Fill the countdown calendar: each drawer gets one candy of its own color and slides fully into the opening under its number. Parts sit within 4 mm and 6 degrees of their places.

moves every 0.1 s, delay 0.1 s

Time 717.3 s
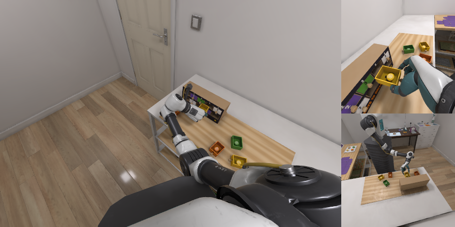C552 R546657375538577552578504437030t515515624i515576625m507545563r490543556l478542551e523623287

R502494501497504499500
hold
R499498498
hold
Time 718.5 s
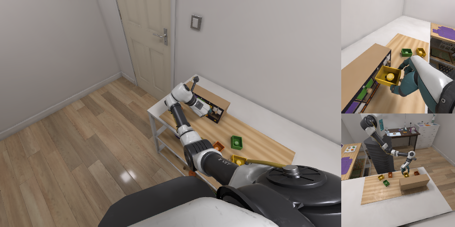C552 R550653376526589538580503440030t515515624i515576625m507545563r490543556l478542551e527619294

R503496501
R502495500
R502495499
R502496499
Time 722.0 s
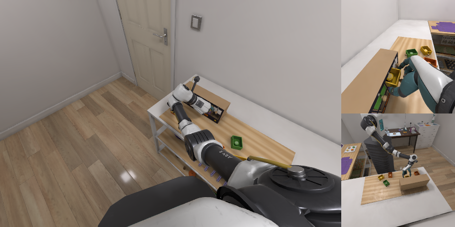C552 R557656384541579545573500432041t516508625i515585625m507543567r490543559l478541553e527614301

R495498494m500501505r500500503l500500503
R491499489r500501503l500500502
R489502481r500500502l500500502
R492505475
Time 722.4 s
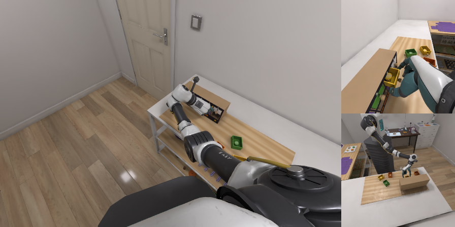C552 R555656382541579545573500432042t515508624i515586625m507543574r490541564l478540558e526615300

R501506474t500501500r500499501
R510505478
R515502487r500500501
R515501496
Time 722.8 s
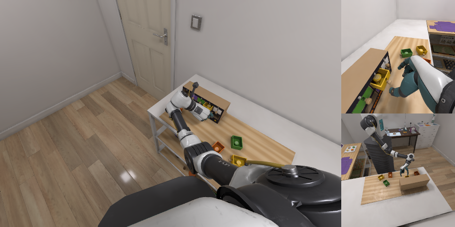C552 R555658374541579545573500432041t515508624i515586625m507544574r490540565l478539559e528621292

R515499507
R515499514
R513497514
R510497511
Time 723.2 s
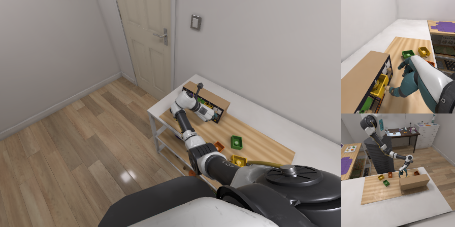C552 R561659375541579545573500432041t515508624i515586625m507544574r490540566l478539560e531621293

R505498505
hold
hold
hold
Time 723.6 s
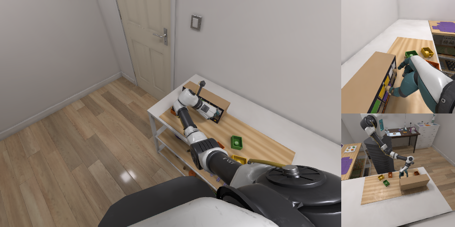C552 R564659378541579545573500432041t514508624i515586625m507544574r490540566l478539560e533620295

hold
R494496492t501499500i500501500
R489495484499499500500
R490496473494493500500t500499500
R497499467488487499500
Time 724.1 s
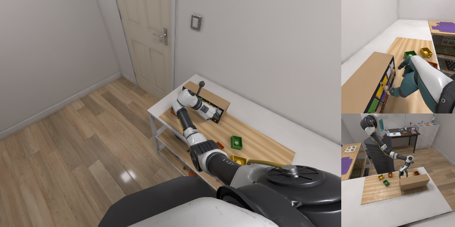C552 R562658375541580544574500432042t515508624i515586625m507544574r490540566l478539560e532621293

R506502465483481499500
R512504466480477498500
R516504468479475498500
R517504468478475497500
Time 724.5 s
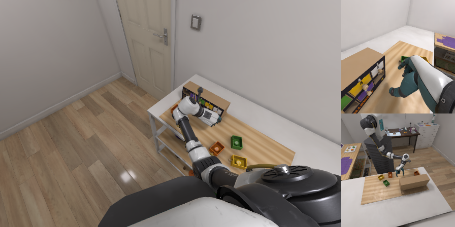C552 R563659363533587536587488452042t515508624i515586625m507544574r490540566l478539560e536629280

R516504470478475496500
R514504470478474495500
R514504470478473495500
R513504470478474495500
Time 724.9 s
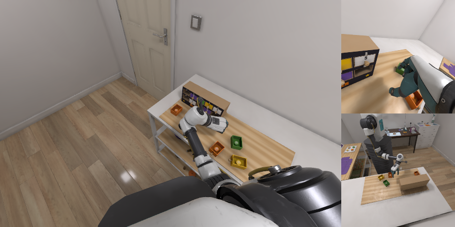C552 R569662351527594520596474489042t515508624i515586625m507544574r490540566l478539560e544633266

R513504470478474494500
R512503471478473493500
R511503470478473492500
R510503470478473492500
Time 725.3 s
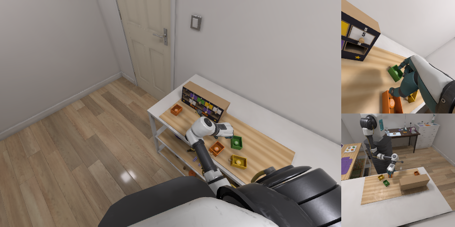C552 R574664339531595502590470530042t515508624i515586625m507544574r490540566l478539560e552634252

R509504470478474492500
R509505470478473492500
R509506470478473492500
R509507470478474491500
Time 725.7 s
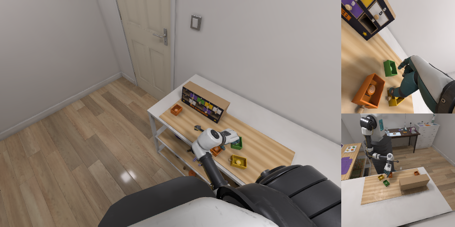C552 R579665327543590488570476567042t515508624i515586625m507544574r490540566l478539560e559633239

R508509472479475491500
R507511474481478492500
R506513479485482494500
R504514484489487496500
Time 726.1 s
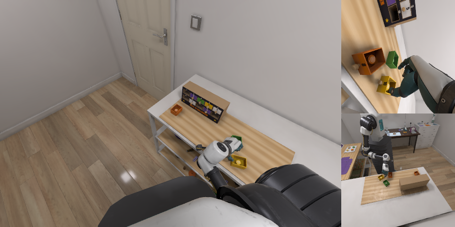C552 R583669316558580481541492591042t515508624i515586625m507544574r490540566l478539560e565628226

R502510492494493498500
R500504497
hold
hold
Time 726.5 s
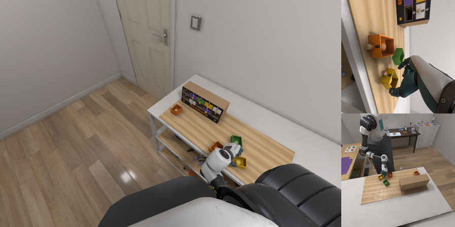C552 R584673312563575481529500596042t515508624i515586625m507544574r490540566l478539560e567626222

hold
hold
R499499501
R499499502
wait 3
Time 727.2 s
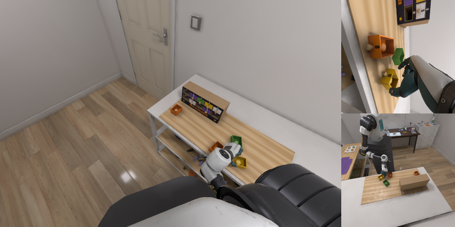C552 R584673312563575481530500596042t515508624i515586625m507544574r490540566l478539560e567626222

R497500500
R496502499
R497508499
R499512500
R500513500
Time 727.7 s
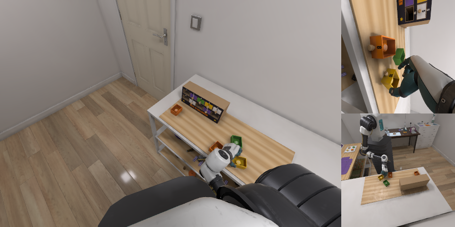C552 R584674312563575481530500596042t515508624i515586625m507544574r490540566l478539560e566627222

R500510500500499500500
R500506500
hold
hold
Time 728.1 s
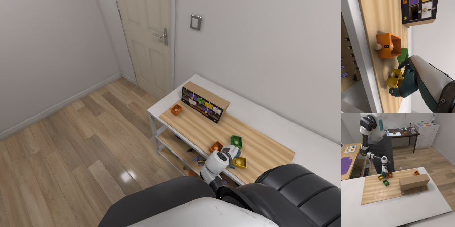C552 R584679312563575481529500596042t515508624i515586625m507544574r490540566l478539560e566627222

hold
Rt500511500i500488500
hold
Rt500511500i500489500
Rt500498500i500499500
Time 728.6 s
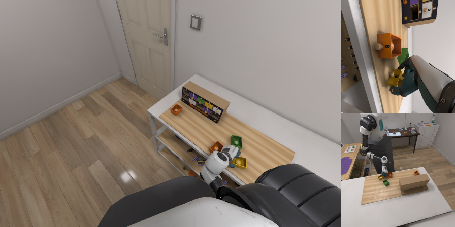C552 R584679312563575481529500596032t515514625i515578626m507544574r490540566l478539560e566627222

Rt501503499i501494499m500500499r500500499l501500499
Rt501509498i502488498m500500497r500500497l501500497
Rt501514498i502486498
Ri501488498m500500497r500500497
R499494501499500498500t501516498i501485498m500500497r500500497l500500498
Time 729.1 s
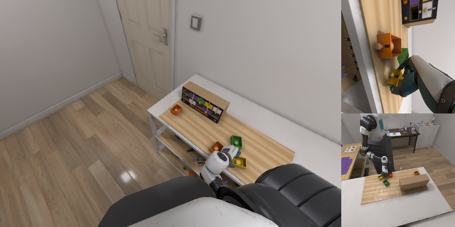C552 R584679312563575481529500596030t515514624i516576625m507544572r490540564l479540557e566627222

R498485502498500496500m500500497l500500498
R495476509497495493500m500500497r500500497l500500498
R490472519496486490500m500500497r500500497l501501498
R484474530496478489500
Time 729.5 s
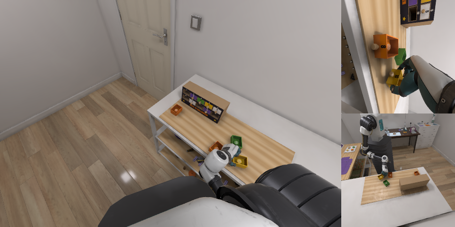C552 R584674313566572481527500596030t515515624i515576626m507544568r490540561l479540555e565627222

R479480538498474492500m500500497r500501497l500501498
R475486543499472495500
R473491544500470497500
R471495544500470498500m500501498r499501499l500501498
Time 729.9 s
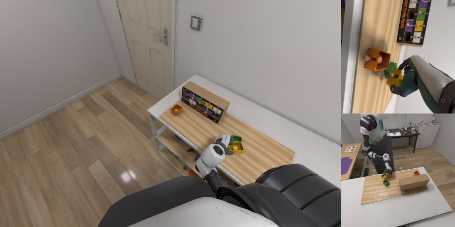C552 R578666327577564501496502600030t515515624i515576626m507544565r491541557l479541552e562629226

R472498542500470500500
R472501543500470501500
R473503543499471503500r500502499
R476505542499473504500
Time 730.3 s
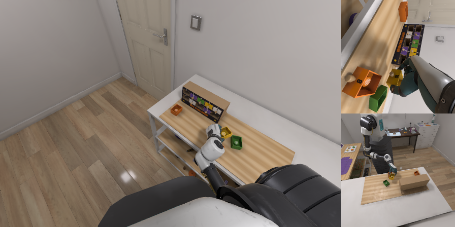C552 R567665344572562531458503591030t515515624i515576626m507545563r490542556l478542551e562631232

R481506540498476505500
R488506536497480506500
R495504530495486508500
R499501521495492508500
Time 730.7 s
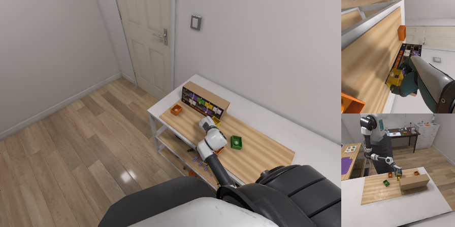C552 R559668360556567550432502573030t515515624i515576626m507545563r490543556l478542550e566631242

hold
R499499502499499502500
hold
hold
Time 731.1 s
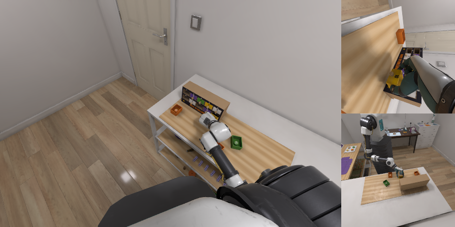C552 R558669365547572550427500568030t515515624i515576626m507545563r490543556l478542550e570630248

hold
hold
hold
R500499499
hold
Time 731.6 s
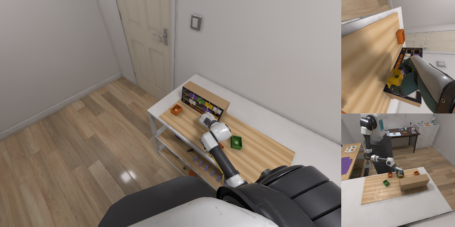C552 R559669365547573551427500568030t515515624i515576626m507545563r490543556l478542550e570630248

hold
hold
R499498501
R499497503497501502500
R499495505495503504500
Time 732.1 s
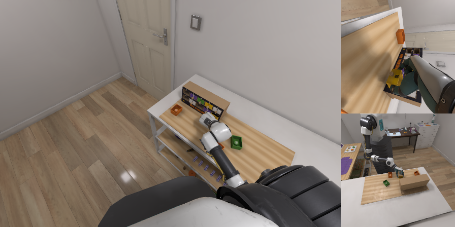C552 R559669365547573550427500568030t515515624i515576626m507545563r490543556l478542550e570630248

R499493506493504506500
R499493506493505506500
R499493505493505506500
R499493505493505505500
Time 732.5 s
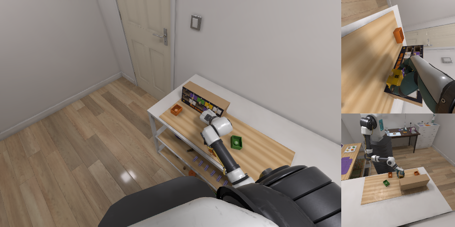C552 R559667367544580541430501572030t515515624i515576626m507545563r490543556l478542550e572629253

R499493504493504504500
R500494504496503503500
R500496503
R500496503
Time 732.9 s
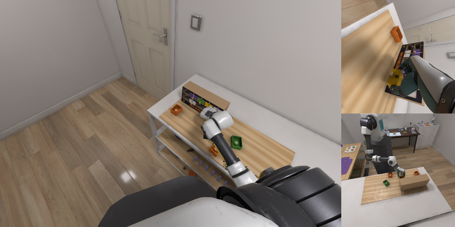C552 R559665368541585533434503575030t515515624i515576626m507545563r490543556l478542550e572629258

R499495502
R499496502
R499498501501500499500
R499501501504500496500
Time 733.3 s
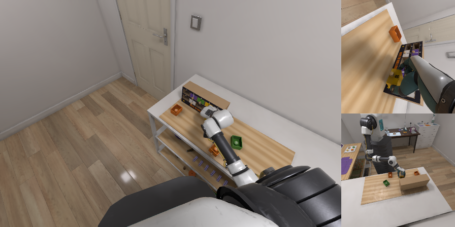C552 R559664369541585533434502575030t515515624i515576626m507545563r490543556l478542550e572628259

R499504500506500494500
R500506500507499493500
R501506500507497493500
R502505500507497494500
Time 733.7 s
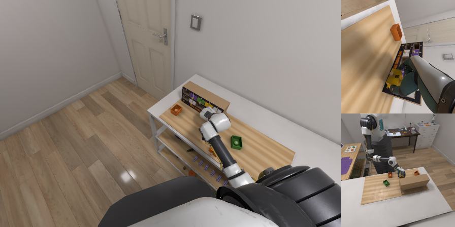C552 R559666370547579540434502575030t516515624i515576626m507545563r490543556l478542550e569630257

R503504500506496495500
R504502501504496497500t499516498
R505501501503496498500
R505500502502496499500
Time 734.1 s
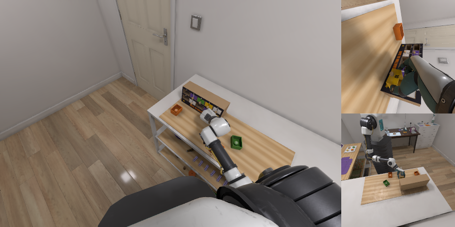C552 R561668370549573547430501571030t516515624i515576626m507545563r490543556l478542550e569630254

R505500502501496499500
R505499504
R504499504500498500500
R504499504500498500500
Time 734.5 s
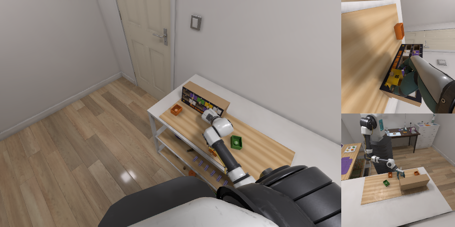C552 R563668372547572550427500568030t515515624i515576626m507545563r490543556l478542550e573629254

R504498504t501515498
R504498504
R503498504
R504498504500499500500
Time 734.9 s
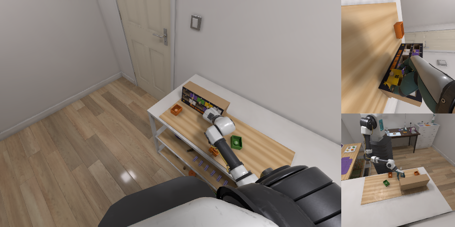C552 R565668373546572551426500567030t515515624i515576626m507545563r490543556l478542550e575628256

R503498504
R502498503
hold
hold
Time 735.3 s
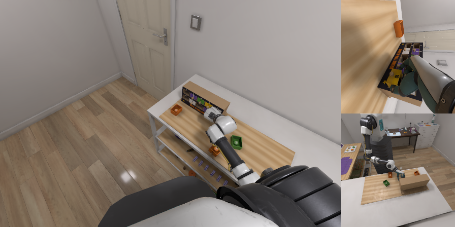C552 R566668375546572551425500567030t515515624i515576626m507545563r490543556l478542550e576627257

hold
hold
hold
R498499499
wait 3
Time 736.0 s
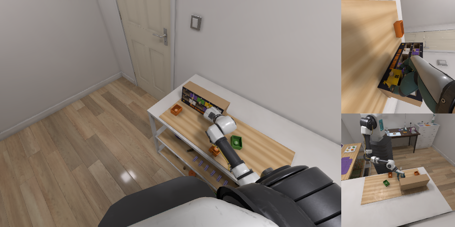C552 R566668374546572551425500567030t515515624i515576626m507545563r490543556l478542550e576627257

Rt500510499i501490498
Rt500502500i500498500
Rt500498500i500502500
Rt500497500i500504500
Rt500494500i500507500m500500501r500499501l500500501
Rt500493500i500508500m500499505r500498504l500498504
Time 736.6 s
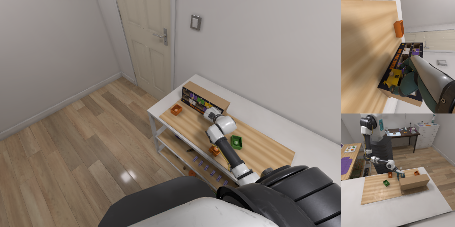C552 R566668374546572551425500567034t515512624i515578626m507545563r490543556l478542550e576627257

Rt500497500m500498507r500499503l501497504
Ri500502500m500498508r500498506l500499504
R497499498m500500506r500499504l500500502
R493499493m500501504r500500504l500500502
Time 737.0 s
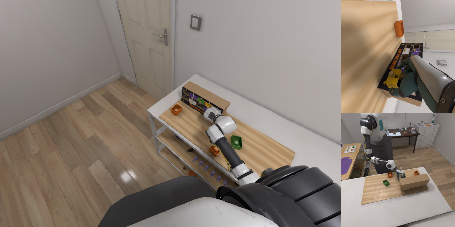C552 R566668374546572551425500567042t515508624i515586626m507543570r490541560l478539555e576627257

R489500487r500500503
R489502479l500500502
R494505474r500500502
R504506475r500500502l501500502
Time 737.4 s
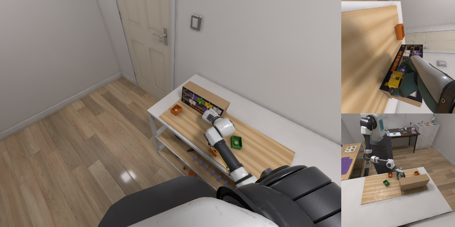C552 R563669370546572551425500567041t515508624i515586626m507544574r490541564l478539557e574628253

R512504481m500500501
R515502491
R515500501l500500501
R515499511
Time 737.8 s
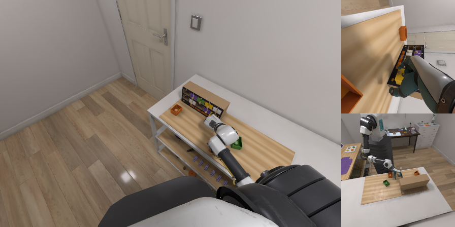C552 R566671363546572552425500566041t515508624i515586626m507544574r490541566l479539559e580626246

R515499516
R512499516
R509499511
hold
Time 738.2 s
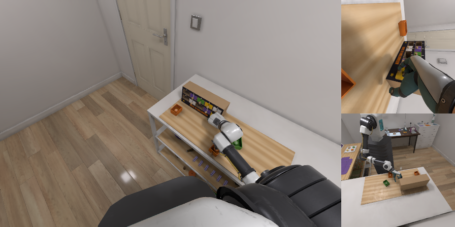C552 R572671367546573551425500566041t515508624i515586626m507544574r490541566l479539559e584624251

hold
hold
R491496490t500499500i500501500
R483495479500500499500
